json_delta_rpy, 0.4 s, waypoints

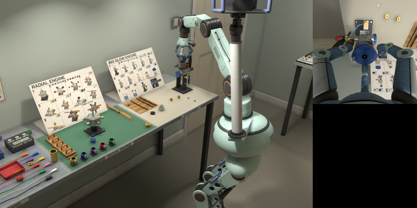R 455 -410 1051, 1 -1 -100, 75 67 0, 65, tips 0 -41 142, 35 20 143, -35 20 142. Base. Camera -341 1642 1871, 38 -79 -48, -90 -44 2

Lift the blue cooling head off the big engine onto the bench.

{"arm": {"position": {"x": 0.3, "y": 0.1, "z": -5.0}, "rotation": {"roll": -0.1, "pitch": 0.0, "yaw": 0.6}, "grip": 0.40, "thumb": {"thumb_x": 0.0, "thumb_y": 4.5, "thumb_z": -4.5}, "index": {"index_x": -4.0, "index_y": -2.0, "index_z": -6.0}, "middle": {"middle_x": 4.0, "middle_y": -2.0, "middle_z": -6.0}}, "base": {"forward": -0.2, "left": 0.1, "turn_left": 0.0}}
